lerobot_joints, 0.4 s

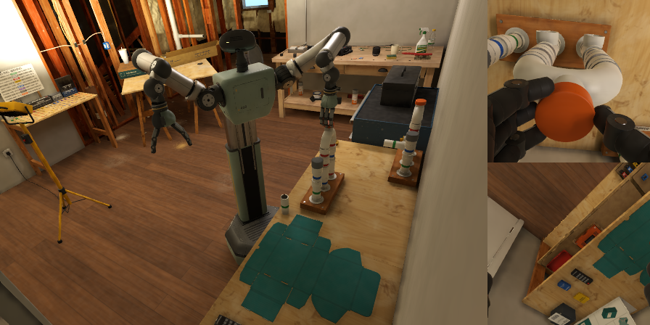R joints 11 136 -1 108 -74 42 31, 405 -498 544, 16 -1 -99, 14 99 1, 126, tips 0 -75 145, 23 74 147, 0 74 147, -23 74 147. L joints 145 51 -128 124 -77 30 101, 433 273 418, 1 -2 -100, -57 82 -2, 43, tips 0 28 144, 23 -21 145, 0 -33 147, -23 -25 146. Torso joints 854. Base. Camera 1491 -581 1102, -79 28 -55, 41 90 -13
{"right_j1.pos": 11.0, "right_j2.pos": 135.6, "right_j3.pos": -1.2, "right_j4.pos": 107.7, "right_j5.pos": -74.0, "right_j6.pos": 42.4, "right_j7.pos": 30.8, "right_grip.pos": 100, "right_thumb_x.pos": 0.0, "right_thumb_y.pos": -75.3, "right_thumb_z.pos": 145.1, "right_index_x.pos": 23.0, "right_index_y.pos": 73.7, "right_index_z.pos": 146.7, "right_middle_x.pos": 0.0, "right_middle_y.pos": 73.7, "right_middle_z.pos": 146.7, "right_ring_x.pos": -23.0, "right_ring_y.pos": 73.7, "right_ring_z.pos": 146.7, "left_j1.pos": 144.5, "left_j2.pos": 50.7, "left_j3.pos": -128.0, "left_j4.pos": 124.1, "left_j5.pos": -77.0, "left_j6.pos": 29.9, "left_j7.pos": 101.0, "left_grip.pos": 34, "left_thumb_x.pos": 0.0, "left_thumb_y.pos": 28.1, "left_thumb_z.pos": 144.3, "left_index_x.pos": 23.0, "left_index_y.pos": -20.7, "left_index_z.pos": 145.0, "left_middle_x.pos": 0.0, "left_middle_y.pos": -32.8, "left_middle_z.pos": 146.9, "left_ring_x.pos": -23.0, "left_ring_y.pos": -25.2, "left_ring_z.pos": 146.1, "t1.pos": 854.0, "forward.pos": 0.0, "left.pos": 0.0, "turn_left.pos": 0.0}

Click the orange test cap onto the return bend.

{"right_j1.pos": 11.0, "right_j2.pos": 135.6, "right_j3.pos": -1.2, "right_j4.pos": 107.7, "right_j5.pos": -74.0, "right_j6.pos": 42.4, "right_j7.pos": 30.8, "right_grip.pos": 100, "right_thumb_x.pos": 0.0, "right_thumb_y.pos": -75.3, "right_thumb_z.pos": 145.1, "right_index_x.pos": 23.0, "right_index_y.pos": 73.6, "right_index_z.pos": 146.8, "right_middle_x.pos": 0.0, "right_middle_y.pos": 73.6, "right_middle_z.pos": 146.8, "right_ring_x.pos": -23.0, "right_ring_y.pos": 73.6, "right_ring_z.pos": 146.8, "left_j1.pos": 144.2, "left_j2.pos": 51.0, "left_j3.pos": -128.1, "left_j4.pos": 124.3, "left_j5.pos": -76.8, "left_j6.pos": 29.4, "left_j7.pos": 101.0, "left_grip.pos": 23, "left_thumb_x.pos": 0.0, "left_thumb_y.pos": 4.8, "left_thumb_z.pos": 136.1, "left_index_x.pos": 23.0, "left_index_y.pos": -14.2, "left_index_z.pos": 143.1, "left_middle_x.pos": 0.0, "left_middle_y.pos": -10.7, "left_middle_z.pos": 141.9, "left_ring_x.pos": -23.0, "left_ring_y.pos": -13.5, "left_ring_z.pos": 143.2, "t1.pos": 854.0, "forward.pos": 0.0, "left.pos": 0.0, "turn_left.pos": 0.0}
